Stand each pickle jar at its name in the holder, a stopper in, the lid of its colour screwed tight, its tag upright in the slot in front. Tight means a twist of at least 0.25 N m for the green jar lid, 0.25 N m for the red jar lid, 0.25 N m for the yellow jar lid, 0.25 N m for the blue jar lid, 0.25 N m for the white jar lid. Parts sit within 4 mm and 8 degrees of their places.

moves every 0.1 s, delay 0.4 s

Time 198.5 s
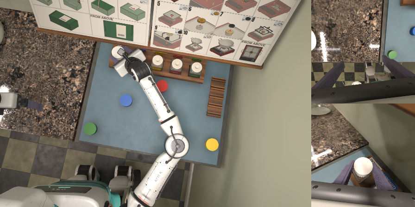C581 R458758349455570556578500563057e521716244 L376721280500600500600500498128e319687243

R502502500500518500500
R502503500500525500500e497492502
R502503500499530500500
R503503501499534500500
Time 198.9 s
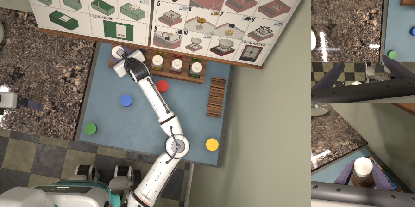C581 R458758349462569561585500553057e522714243 L376721280500600500600500498128e319687243

R503503500499535500500
R503503500499535500500
R504503500499536500500
R503503499500536500500
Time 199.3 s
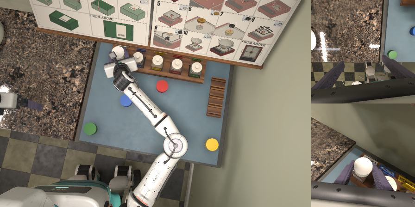C581 R459758350490569571599499515057e517710246 L376721280500600500600500498128e319687243

R503502498500531500500
R502502499500526500500
R502502499500522500500
R502502499500520500500
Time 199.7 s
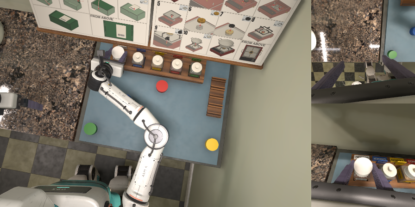C581 R460758350528569566592500462057e497709254 L375721280500600500600500498128e319687243

R502502498500517500500
R501502497500514501500
hold
hold
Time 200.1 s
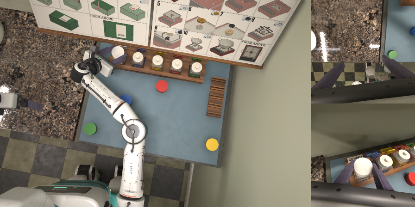C581 R461758350547569555576499436057e480711257 L376721280500600500600500498128e319687243

R499502498500505500514
R499502498500505500512
hold
hold
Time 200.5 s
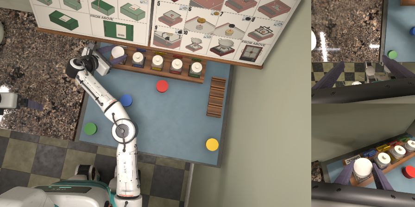C581 R461758349551569551571500429057e475711257 L376721280500600500600500498128e319687243

hold
hold
hold
R501500499
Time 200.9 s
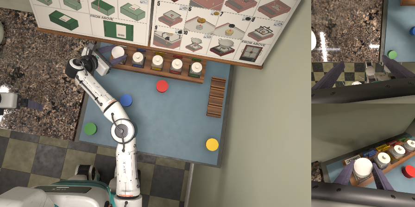C581 R461759349553569550569500428069e473712257 L376721280500600500600500498128e319687243

hold
hold
R498497498
R496495496
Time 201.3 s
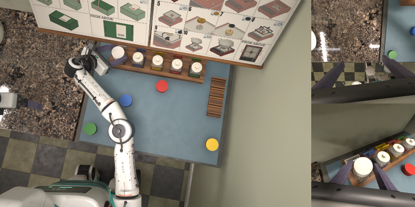C581 R461759349554569549568500426069e472712257 L376721280500600500600500498128e319687243

R493490493
R489485489
R486481486
R485481484500499501500e503485499
R489489476500495501500e521486500
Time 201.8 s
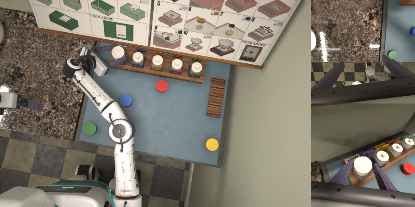C581 R459756347554569549568500426069e472710257 L376721280500600500600500498128e319687243

R495499468499492500500
R501509462499491500500
R506517457499491500500
R510523453499493500500
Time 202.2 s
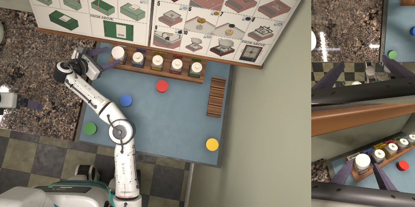C581 R453749337551569552571500430069e477705256 L375721280500600500600500498128e319686243

R511525452499495500500e534509493
R512525452499497500500e527500492
R512526451e519489492
R511524453e512483493
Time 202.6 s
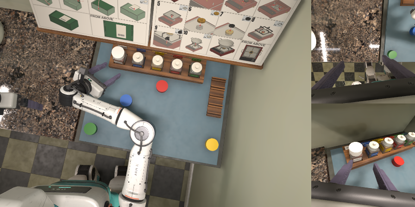C581 R455755321544569558579500439069e496707254 L376721280500600500600500498128e319687243

R510520459e506483495
R508515468498501500500e502485496
R505510479e501487497
R503506488e499493499
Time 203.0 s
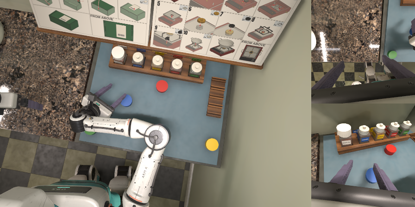C581 R460766300542569559581501442069e505703251 L376721280500600500600500498128e319687243

hold
hold
hold
hold
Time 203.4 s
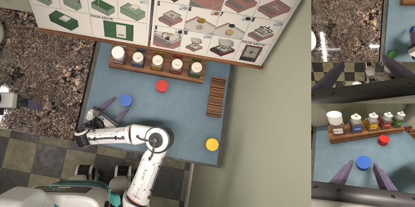C581 R463770290542569558581500441069e505698250 L376721280500600500600500498128e319686243

R501504502
R502508505
R506513510
R509516513
